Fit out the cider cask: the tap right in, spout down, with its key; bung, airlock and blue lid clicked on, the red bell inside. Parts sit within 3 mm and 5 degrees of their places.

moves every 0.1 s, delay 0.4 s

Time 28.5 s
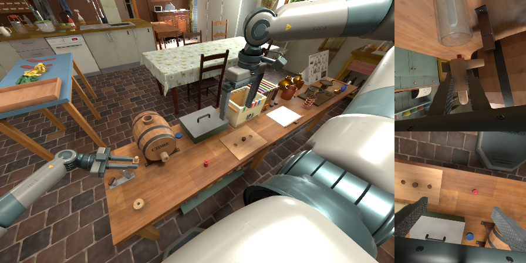C546 R537583356500600500416500445128e619508333 L425648337589542519480499598025e359601241

L520500488483489487500
L519501489483489488500
L520501489483489488500
L520502490483489488500
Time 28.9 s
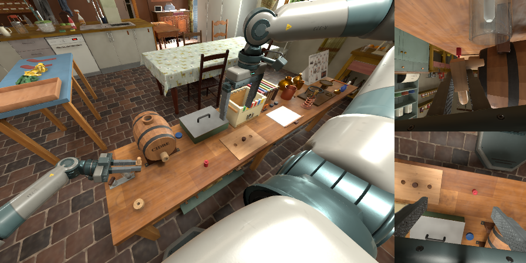C546 R538583356500600500416500445128e619508333 L431647333591533524469517593025e359604235

L521502490482490488500
L521503491482490488500
L521504493482491489500
L521505494482491489500
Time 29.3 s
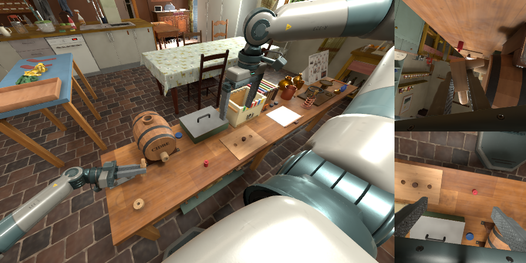C546 R537583356500600500416500445128e619508333 L438648330592526530461541583025e359608229

L521505496482491489500
L521506497481490490500
L521506498481490490500
L521506500481491490500
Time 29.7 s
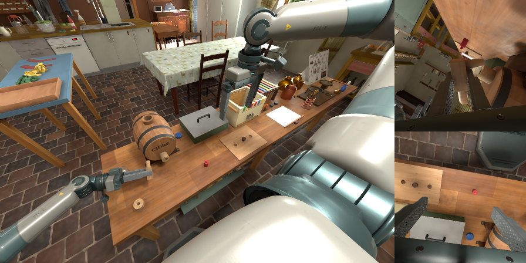C546 R537583356500600500416500445128e619507333 L445649327591520536460563566025e359610225

L521506502481491489500
L521506504481492490500
L521507506481492490500
L520507508480492491500
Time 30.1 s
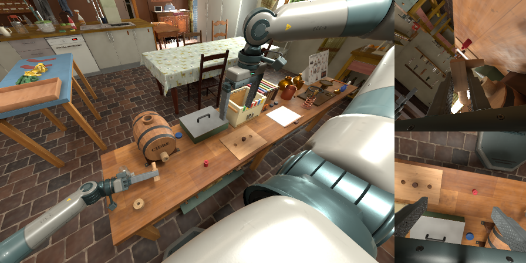C546 R537583356500600500416500445128e619507333 L452652327589518542462580545025e360612224

L519507510480492490500
L518505512481492491500e504495522
L515505512482493492500e503493523
L512504510485494493500e502492522
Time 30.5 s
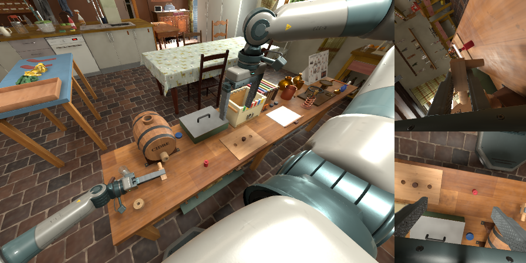C546 R537583356500600500416500445128e619507333 L460654328587518547469593522025e362614226

L508503508489496495500
L505501504494497497500
L502499501497499499500
hold
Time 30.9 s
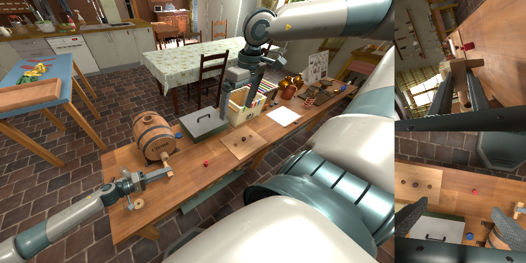C546 R537583356500600500416500445128e619507333 L466657333584520550479598497025e363613233

hold
hold
L497499506
L494499512501500499500e502496510
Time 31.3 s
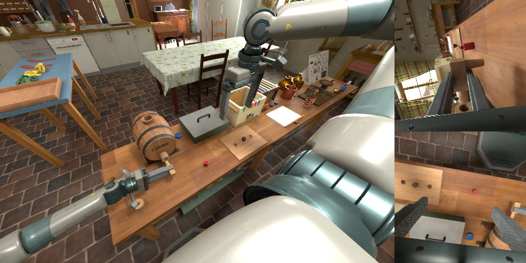C546 R537582356500600500416500445128e619507333 L468657334583521551482598489025e364611237

L492499514e504499510
L492499512502500497500e506504505
L493498511504500494500
L493497511507500490500
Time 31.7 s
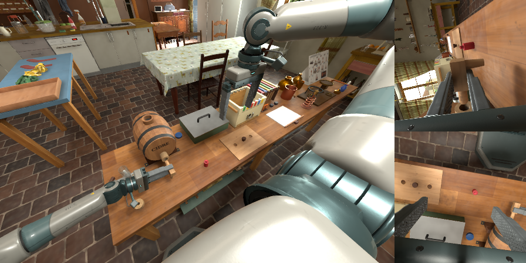C546 R537582356500600500416500445128e619507333 L467657336583521551482598489025e363610238

L491498512508499488500
L488498517507498488500
L484498523505497491500
L480499529
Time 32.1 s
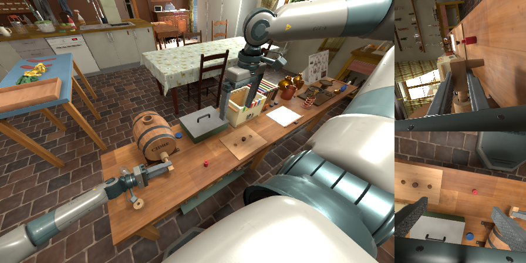C546 R537583356500600500416500445128e619507333 L465657340585515551487599492025e365612240

L479499531
L480499529
L483499524
hold
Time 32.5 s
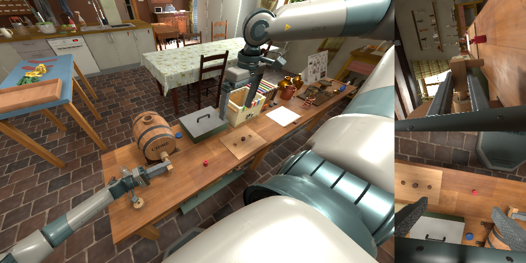C546 R537583357500600500416500445128e618508335 L463657343587500549500600500025e372622240

hold
hold
hold
hold
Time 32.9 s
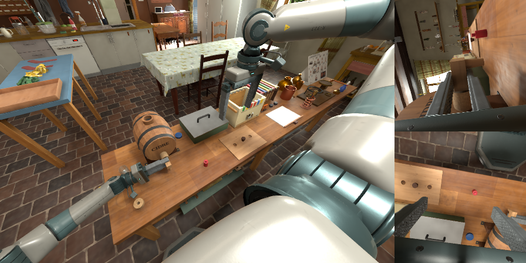C546 R537583357500600500416500445128e618507335 L461657347588499548501600501026e374622243

L490499511
L494499505
L496499501
L498499498
hold
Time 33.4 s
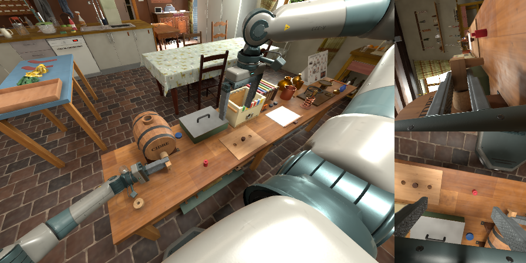C546 R537583357500600500416500445128e618507335 L461657347588499548501600501025e374621244

hold
hold
hold
hold
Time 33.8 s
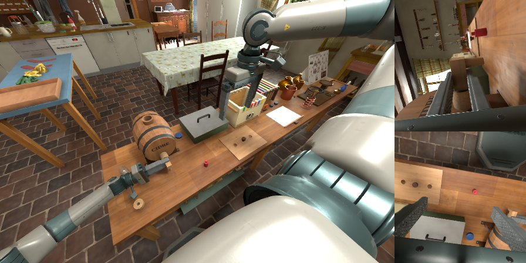C546 R537583356500600500416500445128e618507333 L462657346587499550501600500025e374621241

hold
L498499498500498500521
hold
hold
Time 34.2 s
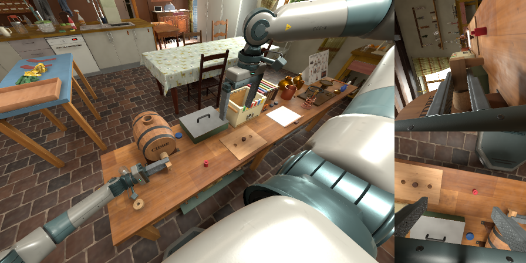C546 R537583356500600500416500445128e619507333 L462657345586499551501600500025e373622239

hold
hold
L500500498
L495500496
L486500490
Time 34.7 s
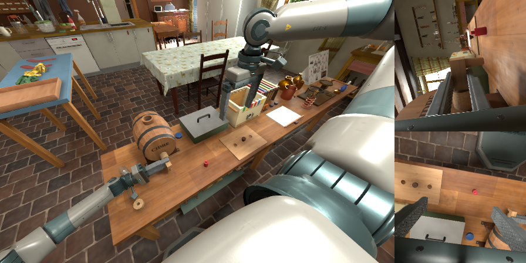C546 R537583356500600500416500445128e619507333 L462657345586499551501600500040e373622239

L478496479501501501500
L474491466502503503500
L474484457504506506500
L476479454506511510500
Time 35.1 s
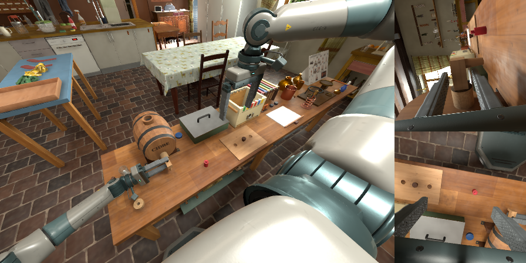C546 R537583356500600500416500445128e619507333 L461657345585499552501600500046e373622238

L477477458509514513518
L477478466510516514500
L476481474510517514500
L475484481510517515500
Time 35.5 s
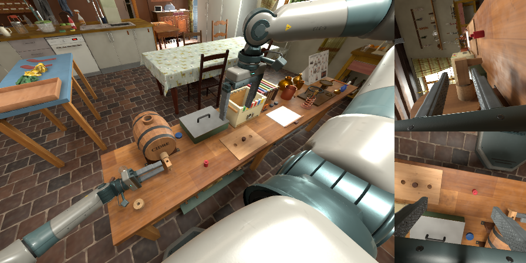C546 R537583356500600500416500445128e619507333 L453655336587501550497600502046e366617230

L475488486509517515500
L475490489509517515500
L474493491509517515500
L474494494510517515500e496476519
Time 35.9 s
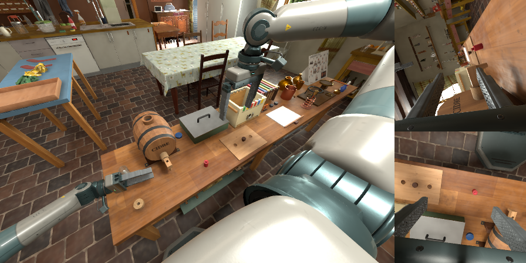C546 R537583356500600500416500445128e619508333 L445647324593511536483598514064e356604227

L475496495510517515500
L475497497510517515500
L475498498510516516500
L475499498510516516500
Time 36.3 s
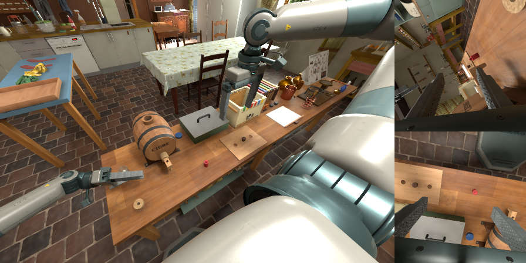C546 R537583356500600500416500445128e619508333 L436644320595524519471591529064e351592232

L476500499509516515500
L476501499509517515500
L476501500509516515500
L475502501510516515500
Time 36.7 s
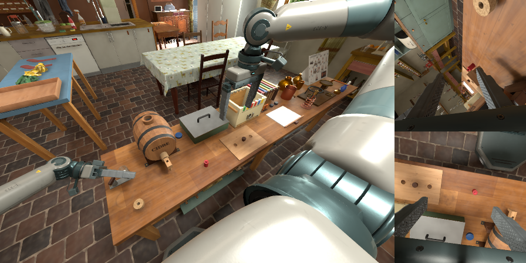C546 R537583356500600500416500445128e619507333 L428643319592540505463580547064e350584238

L476502501510516515500
L476503501510517515500
L475504502510516516500
L475505503510516516500
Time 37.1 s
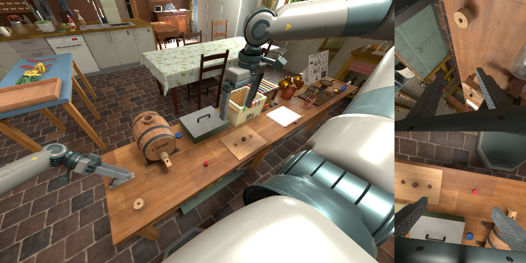C546 R538583356500600500416500445128e619507333 L419643319583556493460567562064e351576244

L476505503510516515500
L476505503509516515500
L476507503509516515500
L476508504510516515500
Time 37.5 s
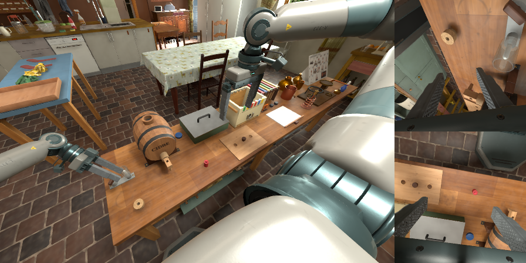C546 R538583356500600500416500445128e619508333 L411645320570570486463552577064e352570249

L477509504510516515500
L477510504510516515500
L478512504510516515500
L478514504510516515500
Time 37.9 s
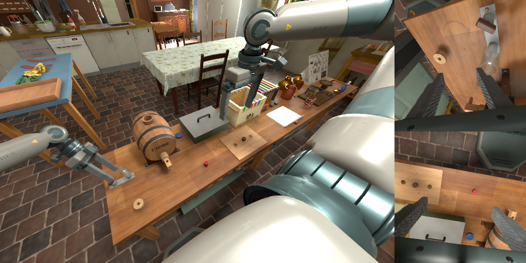C546 R538583356500600500416500445128e619508333 L403647321553583483471537588064e353565252

L481515503510516515500
L483518501510516516500
L487519500510516515500
L490520499509515515500
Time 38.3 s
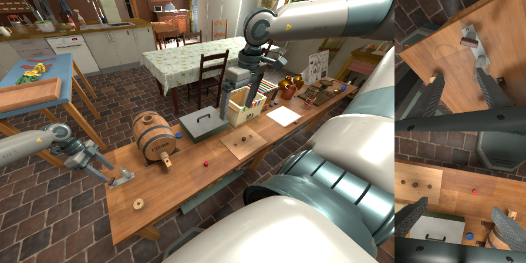C546 R538583356500600500416500445128e619508333 L395651323534593485484522596064e353561254

L493517499508513513500
L497513498507511510500
L499508498505507506500
L500504498
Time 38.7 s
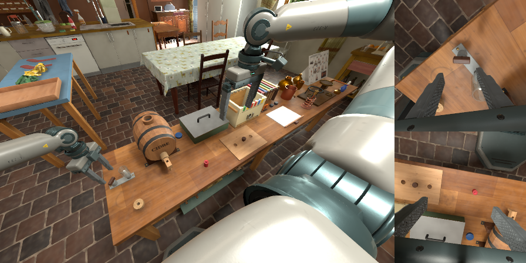C546 R538583356500600500416500445128e619508332 L389657324514599492500508600064e353559254

L499501499501501501500
L499500499
hold
hold
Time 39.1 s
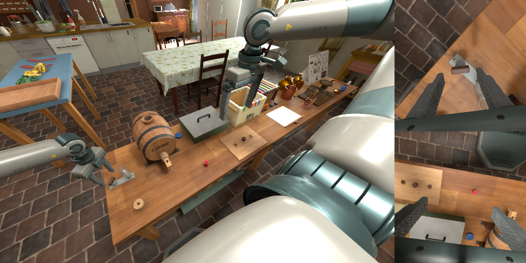C546 R538583356500600500416500445128e619508332 L387662324501600499513501599064e353559254

L501509499
L501519499
L501526498
L500525498e505514506
L500517499
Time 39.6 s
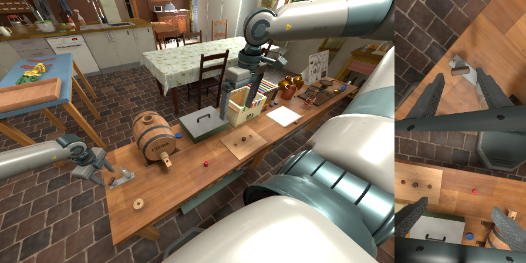C546 R538583356500600500416500445128e619508333 L387663324500600500514500599064e353559254

hold
hold
L500499498500500500460
L500499498500500500460
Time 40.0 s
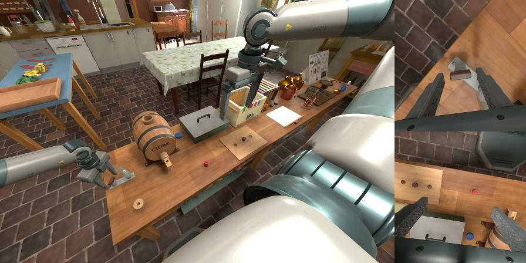C546 R538583356500600500416500445128e619508332 L387671324500600499514501599064e354564255

L500499499500500500460
L500499499501500500490
L500499499501500500490
L500499498500500500490
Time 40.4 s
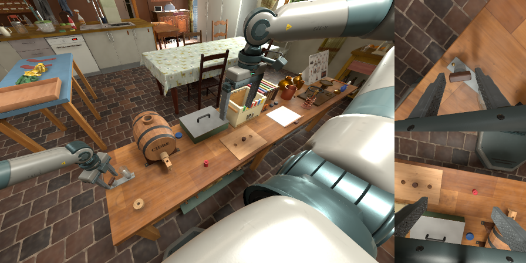C546 R538583356500600500416500445128e619508333 L387672324500600500514500599044e355565256

hold
hold
hold
hold
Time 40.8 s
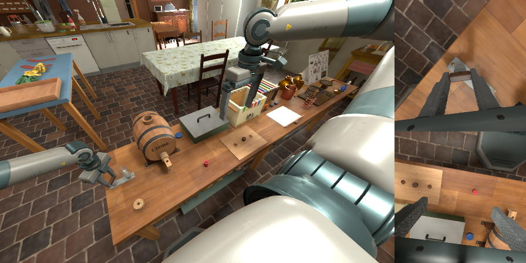C546 R538583356500600500416500445128e619508332 L387672324500600500514500599041e355565256

hold
L499490499
L500479499
L500467498500501500500
L502460496500503500500
L512454495500507500500
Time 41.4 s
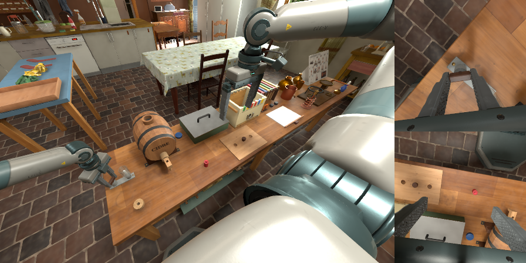C546 R538583356500600500416500445128e619508333 L387672324500600499514501599041e355565256

L525452494500510500500
Re498498501 L540457496500513500500e507474513
L552465501500515500500e513478522
L559474506499517500500e520484532
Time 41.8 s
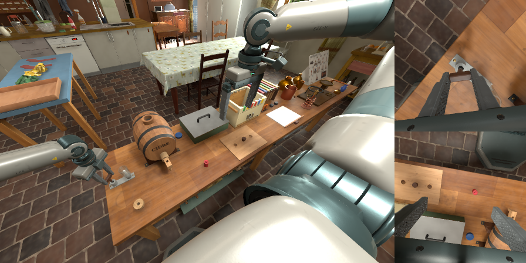C546 R538583356500600500416500445128e619508332 L387661323500600500516500599041e353559254

L563481510499519499500e525489537
L563485513500520499500
L563489514500521499500
L563491516500522500500
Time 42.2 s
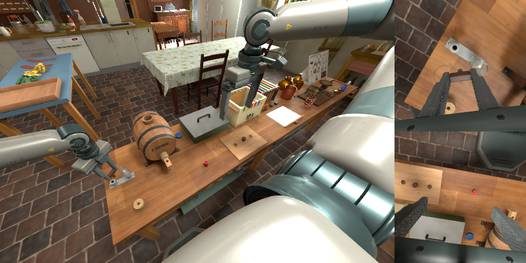C546 R538582356500600500416500445128e619507333 L401647323499600500532500595041e354550257

L563493517500523500500
L563495520501523500500
L562497521501522499500
L559499523501521499500e546504537
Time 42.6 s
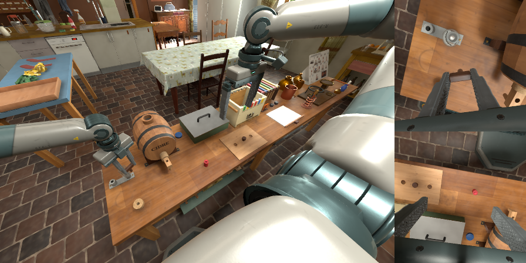C546 R537582356500600500416500445128e619507332 L423642328500600500553501585041e364546270

L554502523500519499500
L543502520501515500500
L532503515501511500500
L518501509
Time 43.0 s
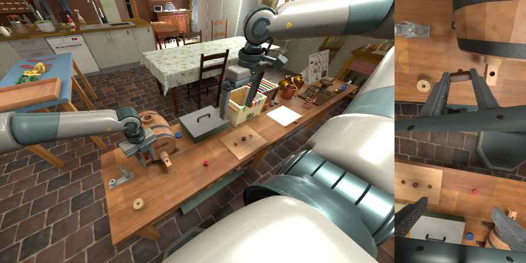C546 R537582356500600500416500445128e619507332 L444641335500600500574501567041e378547284

hold
hold
hold
hold
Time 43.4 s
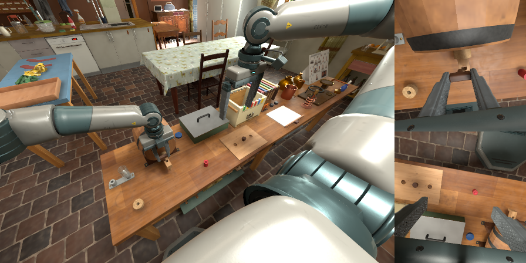C546 R537582356500600500416500445128e618507332 L458642341499600500585501553041e391549294

hold
L500505498
L500511498
L500515498
L500515498
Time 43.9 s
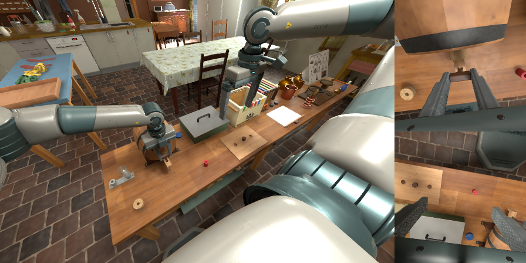C546 R537582356500600500416500445128e619507332 L460642342500600500585500552041e393549295

L499516498
L499517498
L499519499
L500518499
